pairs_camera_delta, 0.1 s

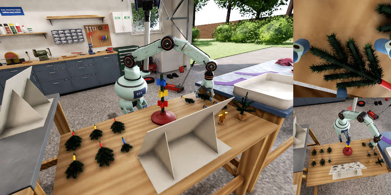R 468 -8 1059, 4 87 48, -37 -44 82, 102, tips 0 -59 147, 51 29 147, -51 29 147. Base. Camera 537, -8 -90 -43

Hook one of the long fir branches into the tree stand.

position x=-30 y=-19 z=-11 rotation rx=+0.0 ry=+5.0 rz=+3.2 grip=-15 thumb thumb_x=+0 thumb_y=+9 thumb_z=+0 index index_x=-12 index_y=-7 index_z=+0 middle middle_x=+11 middle_y=-6 middle_z=+0 | base forward=+0 left=+0 turn_left=+0.0
